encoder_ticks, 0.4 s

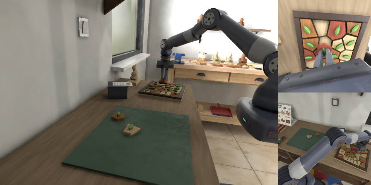R joints 38 66 42 0 71 35, 558 -387 83, 0 0 -100, -96 -29 0, 12. Torso joints 535. Base. Camera 424 788 344, 24 -92 -30, -96 -26 5
2479,2803,2531,2048,2860,2450,12,535,0,0,2048

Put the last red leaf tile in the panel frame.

2493,2830,2505,2048,2860,2481,0,535,0,0,2048
